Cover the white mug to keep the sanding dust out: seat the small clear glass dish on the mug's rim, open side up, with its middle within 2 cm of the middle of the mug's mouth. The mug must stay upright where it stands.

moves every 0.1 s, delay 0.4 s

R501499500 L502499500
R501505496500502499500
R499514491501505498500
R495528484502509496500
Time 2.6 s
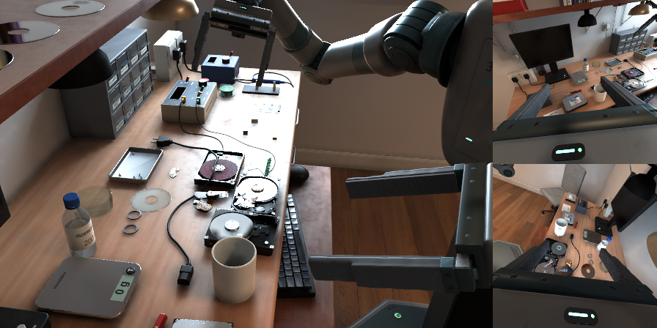C533 R492586471481557420402481510128e556608553 L526576341417538539542497591128e613626293

R490541479503514495500
R484549477503518494500
R479551479502521493500
R474549482502522494500e504504499
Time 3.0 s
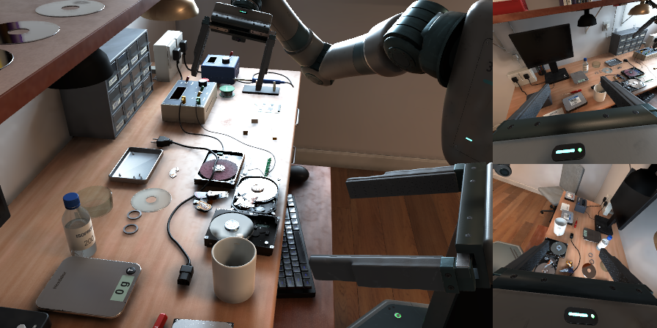C533 R491589469480558421402483513128e557609553 L526576341417539539542497591128e613626293

R469546485502522494500
R464543488502522495500
R460541491501522495500
R455538494501522495500
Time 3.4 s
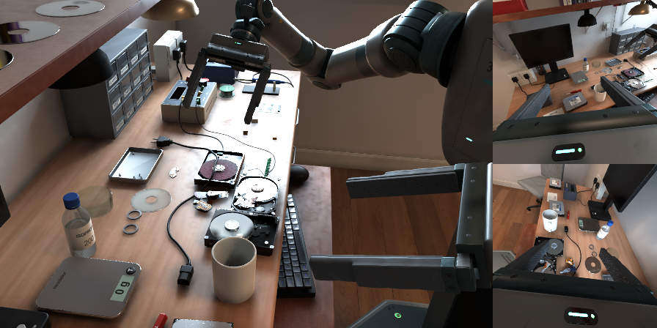C533 R485606462468563429406490533128e560612553 L526576341417539539542497591128e613626293

R451535496501522496500
R446531498501522497500
R442528499501523497500
R439523501500522498500
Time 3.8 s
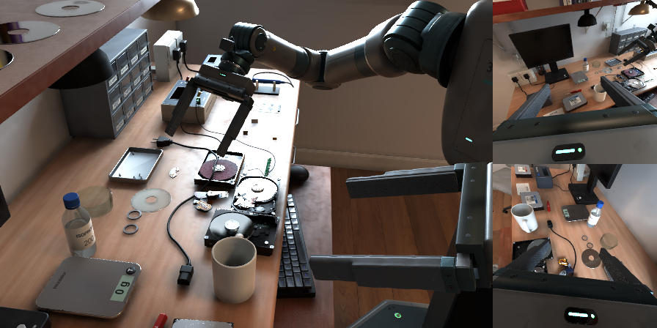C533 R472622457456567440417496556128e558613552 L526576341417539539542497591128e613626293

R437519502500520498500
R440514502500517499500
R445509502500515499500
R455505502500511500500
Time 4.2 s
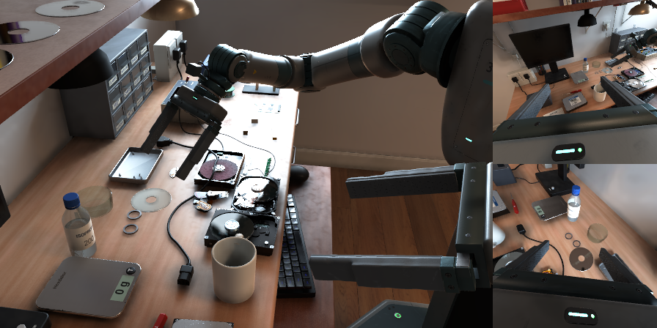C533 R453633456445570454435499576128e547613547 L526576341417539539542497591128e613626293

R466501502500508500500
R479499501
hold
hold
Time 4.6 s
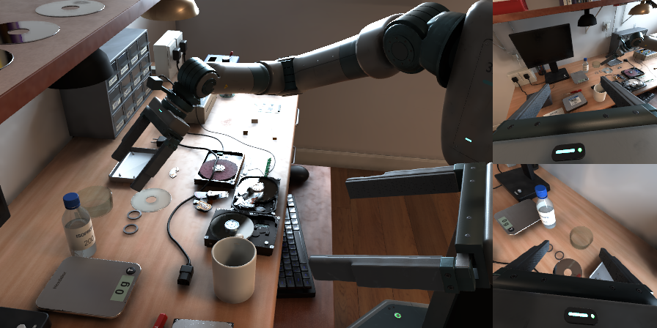C533 R432639456439571465451500587128e533613540 L526576341417539539542497591128e613626293

hold
hold
hold
hold
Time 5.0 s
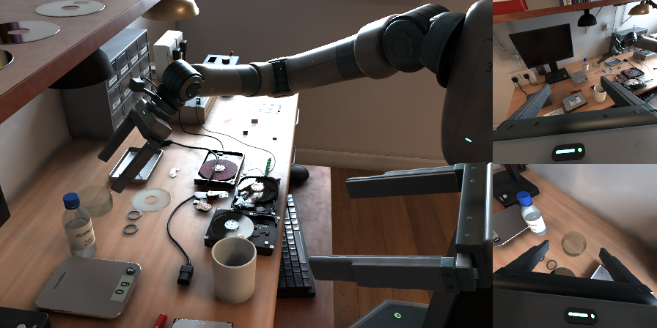C533 R425640457437571468455500590128e527612536 L526576341417539539542497591128e613626293

R502497500
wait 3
R501500499
R497505497
R492512494
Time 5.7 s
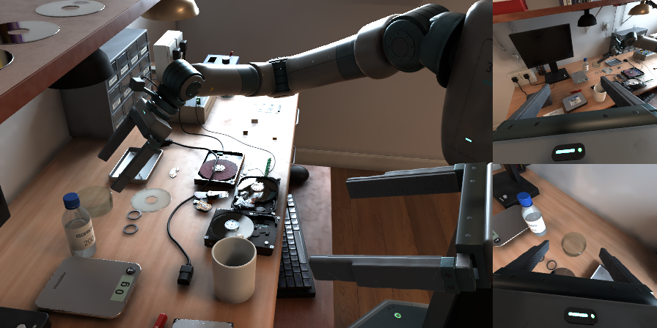C533 R425639457437571468455500590128e527612536 L526576341417539539542497591128e613626293

R485520491
R481526490501501501500
R479527489
R481526489
R484521491
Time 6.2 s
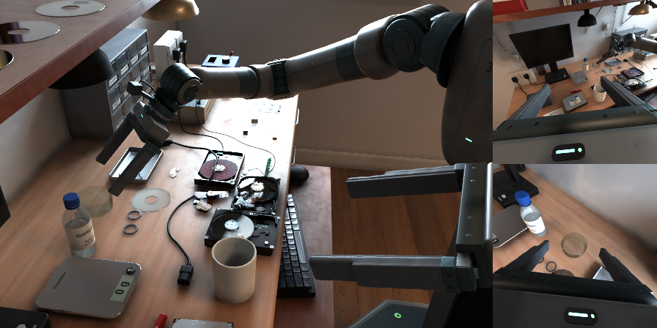C533 R423642455437571468455500590128e526613534 L526576341417539539542497591128e613626293

R487517493
R491510496
R496506497
hold
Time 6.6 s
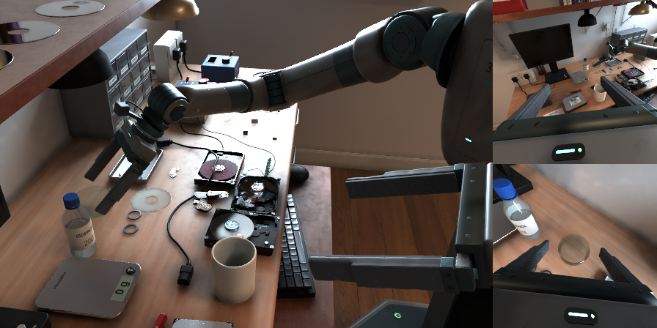C533 R415652452436571469456499590128e523618528 L526576341417539539542497591128e613626293

R501500499
hold
R501499500500500500460
R501498500500500500460
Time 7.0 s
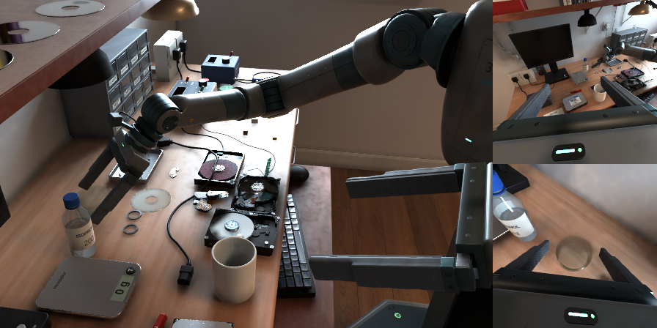C533 R412656450436571469456499590128e521621524 L526576341417539539542497591128e613626293

R501498500500500500460
R501498500500500500460
R501498500500500500490
R501498500500500500490
